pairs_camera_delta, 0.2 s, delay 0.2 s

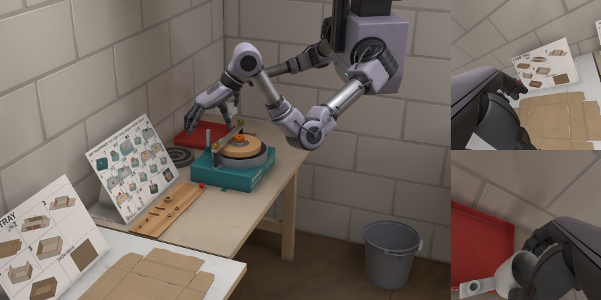R 26 -225 2861, 3 90 44, -69 -30 66, 49, tips 15 15 124, 23 79 125, 5 79 125, -12 42 56, -28 40 51. L -45 -65 1713, 1 90 43, 99 -6 10, 96, tips 15 12 123, 26 -105 124, 5 -106 125, -16 -106 122, -40 -102 103. Base. Camera 1202, -1 -90 -43

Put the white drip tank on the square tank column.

R: position x=-36 y=+5 z=-92 rotation rx=-0.8 ry=-14.2 rz=-6.8 grip=-15 thumb thumb_x=+1 thumb_y=+17 thumb_z=-2 index index_x=-1 index_y=-10 index_z=-1 middle middle_x=+0 middle_y=-9 middle_z=-2 ring ring_x=+0 ring_y=+0 ring_z=+0 little little_x=+0 little_y=+0 little_z=+0 | L: position x=+0 y=+0 z=+0 thumb thumb_x=+0 thumb_y=+0 thumb_z=+0 | base forward=+0 left=+0 turn_left=+0.0
